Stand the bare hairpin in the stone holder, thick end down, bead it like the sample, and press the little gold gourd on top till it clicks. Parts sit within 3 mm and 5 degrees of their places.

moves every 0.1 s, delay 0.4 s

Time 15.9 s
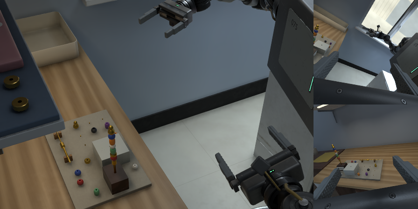C540 R496678559429513431430499572110e602685629 L545659411472512595589467531110e612695337

hold
B500500505
B500500517
B500500534
R500500498 L501500498 B500500549
B500500561
R499499498 B500500567
B500500571
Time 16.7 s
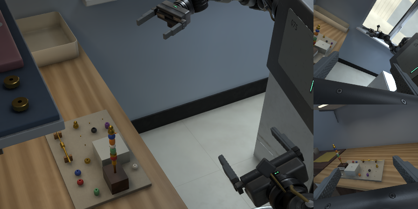C540 R494678555431513429428499569110e600685629 L547659409469512594588467533110e615695337

B500500567
B500500561
B500500550
R501500501 B500500535
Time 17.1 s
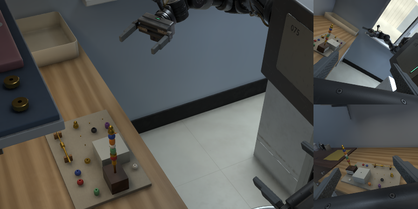C540 R483678530445513417417499555110e575685623 L562659396452512587581467549110e640695338

B500500518
L499500501
R500500502 L498500502
hold
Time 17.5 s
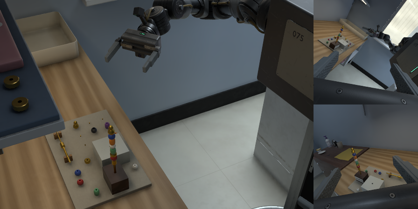C540 R477678506460513409408499540110e550685612 L578659387438512578571467562110e666695344

L500500500
hold
R500500500
hold
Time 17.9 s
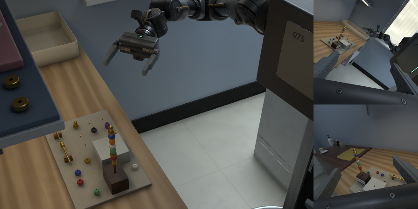C540 R477678504462513409408499539110e547685610 L579660387437512576570467563110e670695345

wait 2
R499501499500500499460
R494505498500500495460
R489510496500500490460
R485513494500501485460
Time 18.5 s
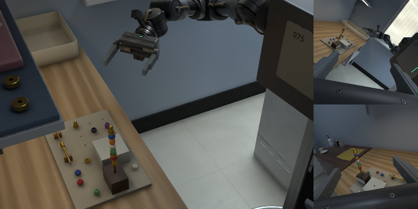C540 R477678504462513409408499539110e547685610 L579660387437512576570467563110e670695345

R484515494499502482460
R484514494499502480460
R485514494500502479470
R485513495501503479500
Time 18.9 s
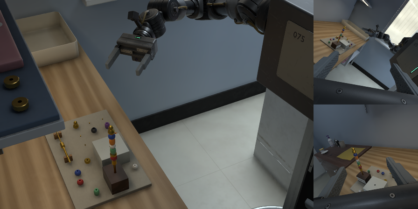C540 R475679503463515409408505539077e544684610 L580660387437512576570467563110e670695345

R485513495501504480500
R486512495500504480500
R487512495500505480500
R487512495501505480500
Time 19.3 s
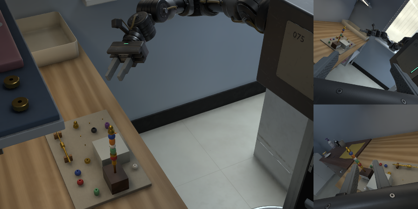C540 R469685501466524409413529540023e535678609 L580660387437512576570467563110e670695345

R487512495501505480500
R487511495501505480500
R488511496501506480500
R488511496502507481500
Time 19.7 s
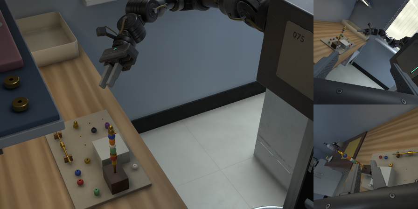C540 R463690498469534411427552545021e526671607 L579660387437512576570467563110e670695345

R488512496502507481500
R488511495502507481500
R488511495502508481500
R488511495503509481500
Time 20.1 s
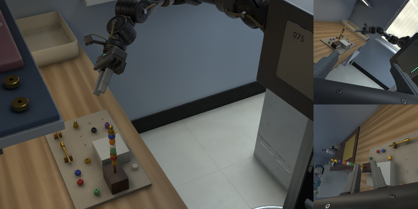C540 R458695496473543414448569551021e518664604 L579660387437512576570467563110e670695345

R488511495503509481500
R488511495503509482500
R488511495503509482500
R488511496503510482500
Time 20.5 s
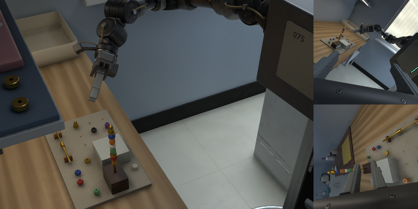C540 R453699495477552418472578557021e511667597 L579660387437512576570467563110e670695345

R487511496504510482500
R487512496504510483500
R488511495504511483500
R488512495504511483500e484496478
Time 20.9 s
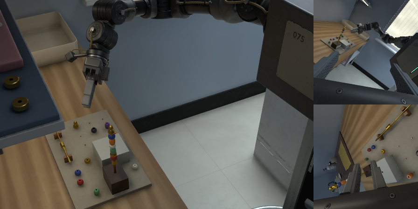C540 R448704493482561422500579562021e504672589 L580660387437512576570467563110e670695345

R487512495505512484500e483489480
R487512495505512484500e484485482
R488512495505512484500e485486481
R487512495505513485500e484486479
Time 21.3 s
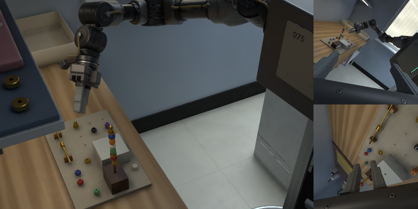C540 R443709491487568428527572563021e498674579 L579660387437512576570467563110e670695345

R487513495506513485500e485485477
R487514495506513485500e485485475
R486515495506513486500e485485473
R487517495506514486500e486486472
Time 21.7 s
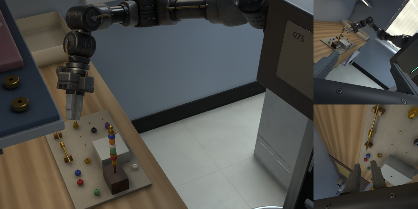C540 R438713489492575434553559561021e491669571 L580660387437512576570467563110e670695345

R488517495506514487500e487487471
R490518497506512489500e490490473
R492516498504508493500
R496511499502505496500
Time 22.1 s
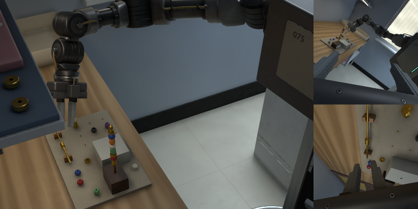C540 R433719487497581441574541554021e485663561 L580660387437512576570467563110e670695345

R499504500501502499500
hold
hold
hold
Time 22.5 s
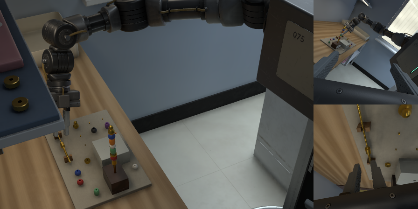C540 R429726485501585448586526543021e481659551 L579660387437512576570467563110e670695345

hold
hold
hold
hold
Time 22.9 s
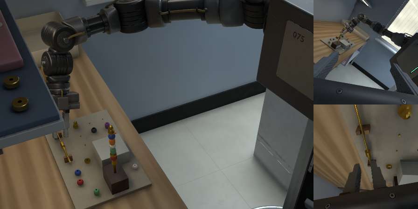C540 R428727485501586448587525542021e481660550 L580660387437512576570467563110e670695345

hold
R500510499
R501520499
R501523500
R500519500
R500512500
R500508500
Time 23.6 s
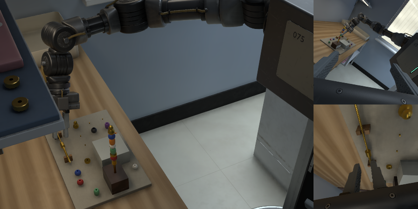C540 R428728485501586448587525542021e481660550 L580660387437512576570467563110e670695345

hold
hold
R500500500
R500500500500500500478
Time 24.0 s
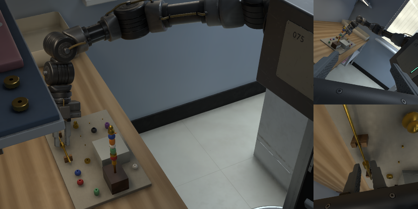C540 R429736485501586448587524542021e482664548 L579660387437512576570467563110e670695345

hold
hold
hold
hold
hold
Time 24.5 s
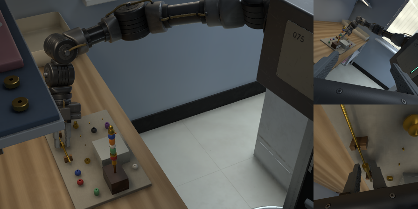C540 R428737485501586448587525542021e482665548 L579660387437512576570467563110e670695345

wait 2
R501492500500499501500
R501485500500497503500
R501480500501493508500
R502480500501489512500
R504482500502487515500
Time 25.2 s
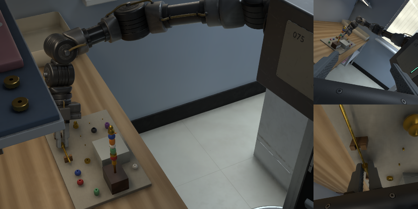C540 R429737485501586448587525542011e482664548 L579660387437512576570467563110e670695345

R505483499502487515500
R506484498501487515500
R506485498501487515500
R508486498502486516500
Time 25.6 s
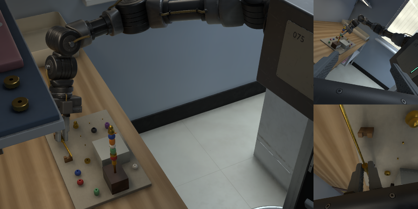C540 R429729485496586449579534551011e482662553 L580660387437512577570467563110e670695345

R508487498502487516500
R509487498501487516500
R509488497501487515500
R509488497502486515500
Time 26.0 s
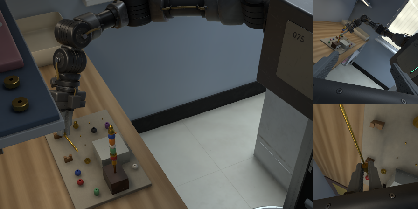C540 R431723484487585450559548565011e484660561 L579660387437512577570467563110e670695345

R509489497502486515500
R510490498502487515500
R510490498501487515500
R510490498501487516500
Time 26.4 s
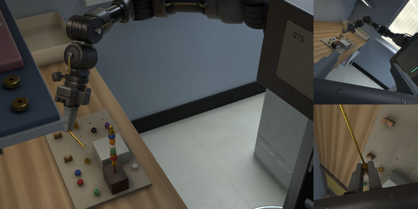C540 R435718483478583448535556575011e487659568 L580660387437512577570467563110e670695345

R510491498501487516500
R511492497502487515500
R512492497502487515500
R512492497502486515500
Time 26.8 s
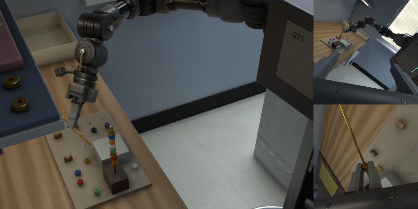C540 R439714482470578445508559580011e489658573 L580660387437512577570467563110e670695345

R512492497501487515500
R512493497501487516500
R513494497501487516500
R513494497502486516500
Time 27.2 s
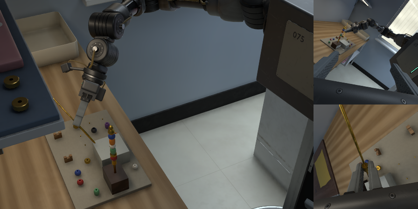C540 R443711481464573441481556581011e492657578 L579660387437512577570467563110e670695345

R513494497502487515500
R514495497502487515500
R515495497501487515500
R515496497501487516500
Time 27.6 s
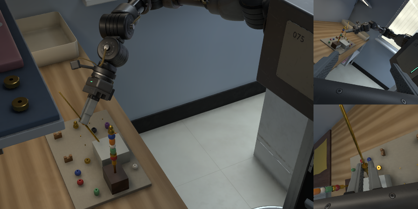C540 R448708480460566436456548576011e496657583 L579660387437512577570467563110e670695345

R515496497501486516500
R515497497502487515500
R516498497502487515500
R517499496502487515500
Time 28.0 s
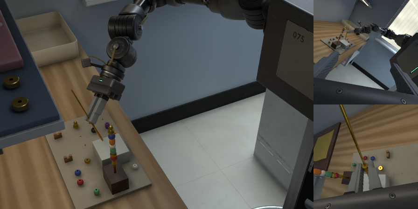C540 R454706479459559430434534567011e499657587 L579660387437512577570467563110e670695345

R517501497502487515500
R515505497501488513500
R512509498501491510500
R507507498500495506500
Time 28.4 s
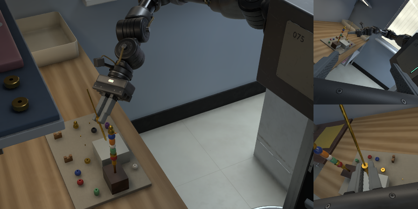C540 R460705478461552424418517554011e501657591 L579660387437512577570467563110e670695345

R503503499
hold
hold
hold
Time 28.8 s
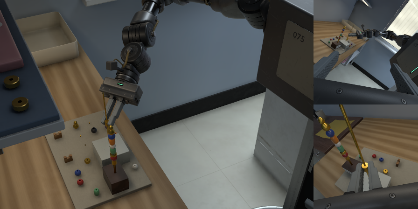C540 R465707477464547420409501542011e503658593 L580660387437512577570467563110e670695345

R500501500
R500503501501500500500
R500505501
R500506500
R500506500
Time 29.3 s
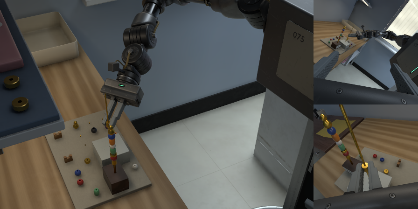C540 R465708477464547419409501541011e504659593 L580660387437512576570467563110e670695345

R500506500
R500506500
R500506500
R500506500
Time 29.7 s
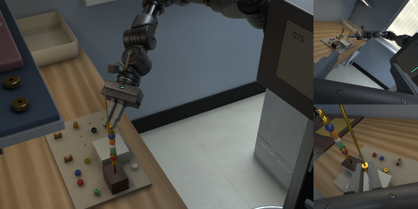C540 R466710477464547420409500541011e504659593 L580660387437512576570467563110e670695345

R500506500
R500506500e498499498
R500506501
R500506501
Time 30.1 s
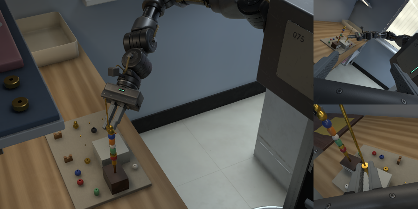C540 R465712477464547420409500541011e504661592 L580660387437512576570467563110e670695345

R500507500
R500507500
R500506500
R501506501
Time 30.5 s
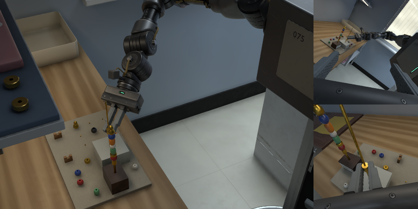C540 R465715477464547420409500541011e503661592 L580660387437512576570467563110e670695345

R501506500
R500506500
R500505500
hold
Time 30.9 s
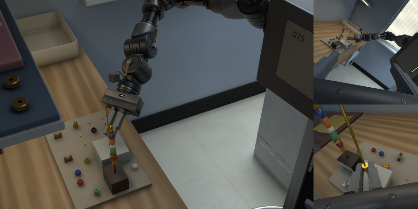C540 R465717477464547420409500541011e503662591 L579660387437512576570467563110e670695345

R500504501501500500500
R500500500
hold
hold
